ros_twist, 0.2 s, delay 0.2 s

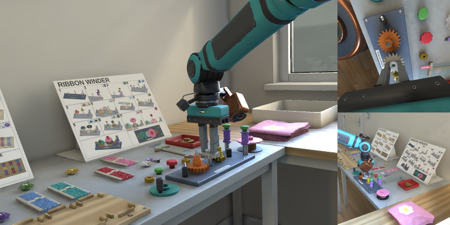R 562 -192 63, 0 0 -100, 100 9 0, 20. Camera -60 538 311, 72 -68 -15, -69 -72 -6

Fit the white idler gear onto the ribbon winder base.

twist: {linear: {x: -0.001, y: 0.000, z: -0.023}, angular: {x: 0.00, y: 0.00, z: 0.00}}
gripper: {position: 0.000}
